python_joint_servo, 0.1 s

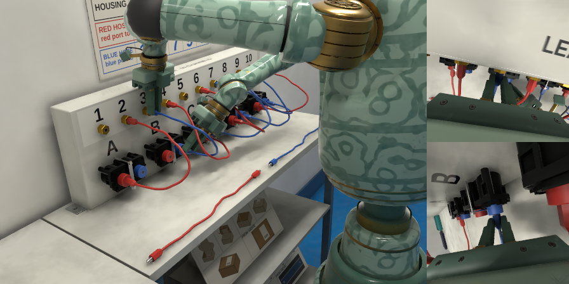R joints 74 9 -99 80 -139 39 -94, 508 124 81, 34 60 -72, 0 -77 -64, 15. L joints 108 32 -112 85 -109 81 -151, 567 186 211, 17 -1 -99, 0 -100 1, 13. Torso joints 356. Base. Camera -204 913 554, 57 -72 -40, -80 -60 -6
right.servo_j([1.297, 0.154, -1.731, 1.401, -2.426, 0.680, -1.648])
right.gripper.move(0.015)
left.servo_j([1.886, 0.554, -1.963, 1.486, -1.901, 1.422, -2.641])
left.gripper.move(0.013)
torso.move(0.356)
base.move(0.000, 0.000, 0.000)

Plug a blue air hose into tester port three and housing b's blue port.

right.servo_j([1.297, 0.142, -1.728, 1.354, -2.403, 0.655, -1.671])
right.gripper.move(0.000)
left.servo_j([1.875, 0.538, -1.958, 1.446, -1.904, 1.405, -2.654])
left.gripper.move(0.000)
